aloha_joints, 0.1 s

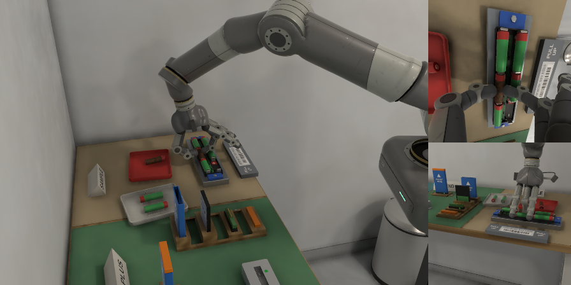R joints 16 62 -23 67 -8 75 108, 609 -346 35, -22 -6 -97, -94 -27 23, 11, tips 0 -18 156, 30 119 162, 0 16 160, -30 118 162. Torso joints 761. Camera 527 795 715, 3 -87 -49, -100 -3 -1
[0.275, 1.082, -0.405, 1.166, -0.148, 1.309, 1.877, 0.07, 0.000, -0.018, 0.156, 0.030, 0.119, 0.162, 0.000, 0.016, 0.160, -0.030, 0.118, 0.162, 0.761]

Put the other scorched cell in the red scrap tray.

[0.277, 1.086, -0.404, 1.166, -0.148, 1.311, 1.876, 0.00, 0.000, -0.001, 0.146, 0.030, 0.111, 0.168, 0.000, -0.014, 0.139, -0.030, 0.110, 0.168, 0.761]
